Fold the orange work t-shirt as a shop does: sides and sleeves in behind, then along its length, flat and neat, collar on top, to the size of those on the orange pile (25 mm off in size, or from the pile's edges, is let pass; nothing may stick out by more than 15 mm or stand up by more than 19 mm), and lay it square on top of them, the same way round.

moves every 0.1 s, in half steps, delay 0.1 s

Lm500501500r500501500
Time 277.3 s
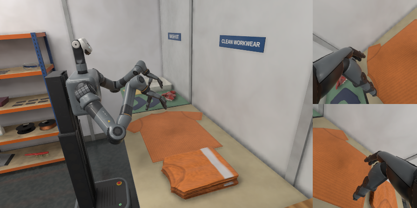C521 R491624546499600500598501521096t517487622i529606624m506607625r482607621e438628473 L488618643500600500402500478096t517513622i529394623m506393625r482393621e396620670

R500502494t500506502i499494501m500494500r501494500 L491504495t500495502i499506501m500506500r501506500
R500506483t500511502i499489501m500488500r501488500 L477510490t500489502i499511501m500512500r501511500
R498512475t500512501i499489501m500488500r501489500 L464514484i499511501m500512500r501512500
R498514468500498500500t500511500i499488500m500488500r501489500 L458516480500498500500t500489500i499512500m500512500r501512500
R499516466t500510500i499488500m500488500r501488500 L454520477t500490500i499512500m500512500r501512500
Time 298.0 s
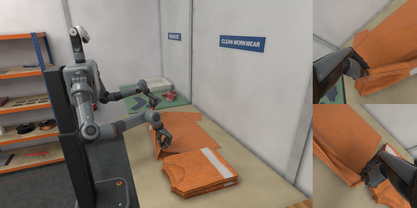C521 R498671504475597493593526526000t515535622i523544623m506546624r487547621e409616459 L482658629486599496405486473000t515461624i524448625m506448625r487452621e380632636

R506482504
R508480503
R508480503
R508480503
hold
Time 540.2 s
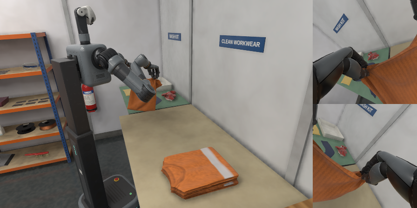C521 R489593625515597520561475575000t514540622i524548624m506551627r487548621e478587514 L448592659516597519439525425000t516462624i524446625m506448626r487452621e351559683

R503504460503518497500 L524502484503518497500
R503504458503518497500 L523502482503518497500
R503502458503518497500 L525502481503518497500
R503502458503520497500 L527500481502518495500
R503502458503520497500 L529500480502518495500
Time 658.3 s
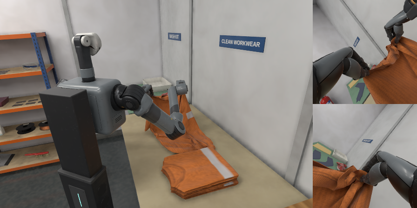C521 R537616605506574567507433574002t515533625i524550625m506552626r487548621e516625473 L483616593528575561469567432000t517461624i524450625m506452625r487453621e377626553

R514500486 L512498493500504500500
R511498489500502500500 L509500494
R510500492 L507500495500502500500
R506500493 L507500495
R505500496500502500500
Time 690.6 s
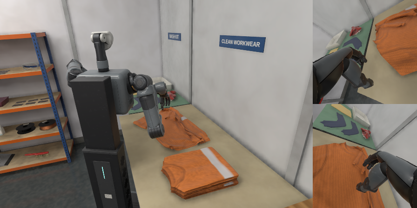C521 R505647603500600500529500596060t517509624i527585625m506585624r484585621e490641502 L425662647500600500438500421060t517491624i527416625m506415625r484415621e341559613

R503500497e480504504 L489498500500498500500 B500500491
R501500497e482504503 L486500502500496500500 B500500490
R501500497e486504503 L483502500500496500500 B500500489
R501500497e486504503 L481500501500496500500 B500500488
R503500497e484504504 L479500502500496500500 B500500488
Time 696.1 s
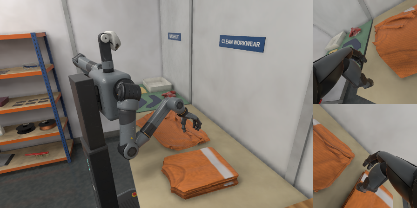C521 R542647509500600500590500543060t517509624i527585625m506585624r484585621e454643460 L427662647500600500438500422060t517491624i527416625m506415625r484415621e352549616

R501500504500498500500e509496484 L479500502500496500500 B500500491
R501500504e509496484 L481500501500496500500 B500500492
Re509496484 L483500500 B500500493
R500500504e509496484 L486500502500498500500 B500500494
Re509496484 L487500501500496500500 B500500495
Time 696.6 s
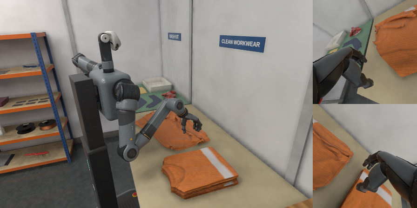C521 R542647507500600500591500541060t517509624i527585625m506585624r484585621e454642455 L426662647500600500438500422060t517491624i527416625m506415625r484415621e352549615

R500500504500498500500e510496483 L489500500 B500500496
R500500504e510496483 L492500501
R500500504e510494483 L492500501500498500500 B500500499
R501500504e510494481 L494500500
R501500504e509494485 L496500500
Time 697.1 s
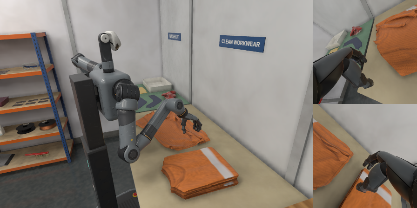C521 R541647507500600500591500541060t517509624i527585625m506585624r484585621e456641450 L425662648500600500439500421060t517491624i527416625m506415625r484415621e352548613

R501498504500498500500e519484462
Re516486465 L498500501
hold
hold
R498500501
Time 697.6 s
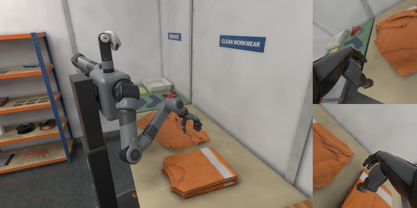C521 R542647507500600500591500542060t517509624i527585625m506585624r484585621e460638444 L425662648500600500439500421060t517491624i527416625m506415625r484415621e352548613

L500500500
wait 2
B500500499
B500500495
B500500487
B500500477
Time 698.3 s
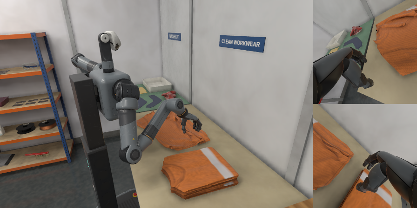C521 R541647507500600500591500541060t517509624i527585625m506585624r484585621e459638444 L425662648500600500439500421060t517491624i527416625m506415625r484415621e352548613

Re489510522 B500500468
R501500497 L502500499 B500500461
L502500499 B500500455
L502500499 B500500449
R499500498 B500500442
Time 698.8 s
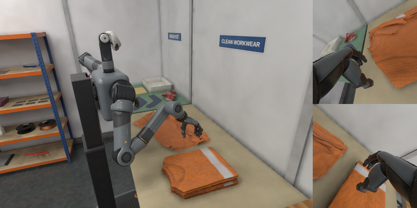C521 R539647489500600500596500528060t517509624i527585625m506585624r484585621e446640441 L444662645500600500428500431060t517491624i527416625m506415625r484415621e369548622

Re497502508 B500500436
B500500431
B500500427
L502500499 B500500423
R499500498 B500500420
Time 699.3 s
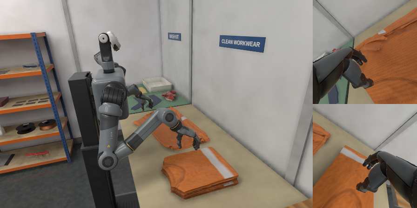C521 R528647459500600500600500503060t517509624i527585625m506585624r484585621e426640437 L476662634500600500413500451060t517491624i527416625m506415625r484415621e399548632

B500500418
B500500417
B500500417
B500500417
B500500418
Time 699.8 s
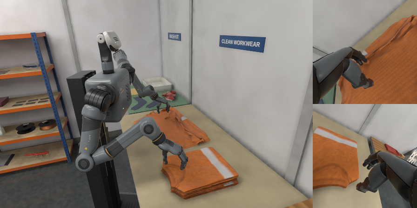C521 R509647430500600500597500475060t517509624i527585625m506585624r484585621e406640437 L507662613500600500403500477060t517491624i527416625m506415625r484415621e429548633

B500500421
B500500424
R500500500 B500500428
B500500432
B500500438
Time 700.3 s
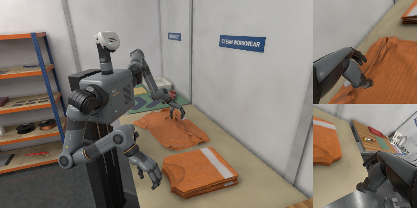C521 R477647406500600500584500446060t517509624i527585625m506585624r484585621e381640446 L533662580500600500400500509060t517491624i527416625m506415625r484415621e468548622

B500500443
L499500503 B500500450
B500500457
R501500502 B500500465
B500500473
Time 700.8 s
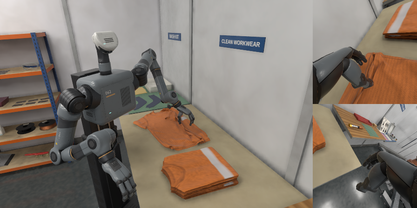C521 R457647397500600500573500431060t517509624i527585625m506585624r484585621e370640453 L543662558500600500404500527060t517491624i527416625m506415625r484415621e484548613

B500500481
R502500499e495498493 B500500489
R503500501e479488474 L499500503
B500500499
B500500498
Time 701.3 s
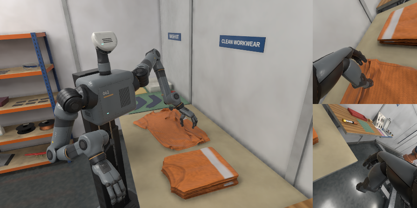C521 R449647395500600500568500427060t517509624i527585625m506585624r484585621e363638453 L546662550500600500406500533060t517491624i527416625m506415625r484415621e490548608

B500500496
B500500494
B500500492
B500500491
L500498500 B500500490
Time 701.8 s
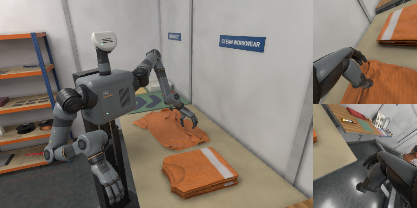C521 R447647394500600500567500426060t517509624i527585625m506585624r484585621e362638453 L546662548500600500406500535060t517491624i527416625m506415625r484415621e491548607

B500500489
B500500488
B500500487
B500500485
B500500484
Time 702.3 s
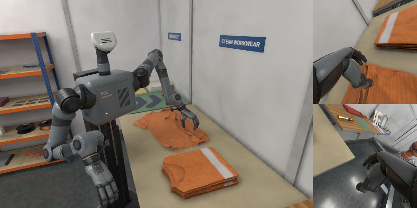C521 R442647393500600500564500423060t517509624i527585625m506585624r484585621e360638456 L548662542500600500408500539060t517491624i527416625m506415625r484415621e495548604

B500500484
B500500484
B500500483
B500500483
B500500483
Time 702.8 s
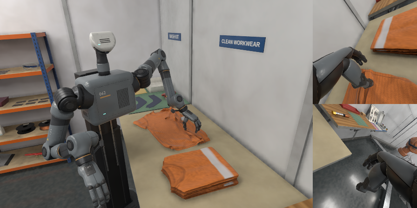C521 R435647392500600500559500419060t517509624i527585625m506585624r484585621e356638460 L549662534500600500410500544060t517491624i527416625m506415625r484415621e500548599

B500500483
B500500482
B500500482
B500500483
B500500484
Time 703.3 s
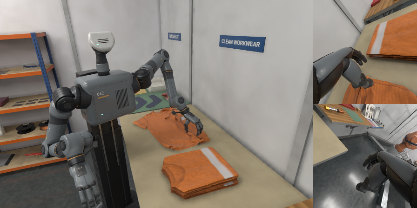C521 R426647391500600500553500415060t517509624i527585625m506585624r484585621e353638464 L550662525500600500413500550060t517491624i527416625m506415625r484415621e506548593

B500500484
B500500484
B500500485
B500500487
B500500488
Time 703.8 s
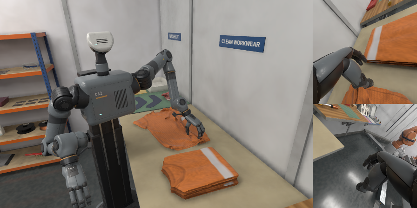C521 R419647391500600500548500412060t517509624i527585625m506585624r484585621e350638468 L550662517500600500417500555060t517491624i527416625m506415625r484415621e510548588

B500500489
B500500490
B500500491
B500500492
B500500494
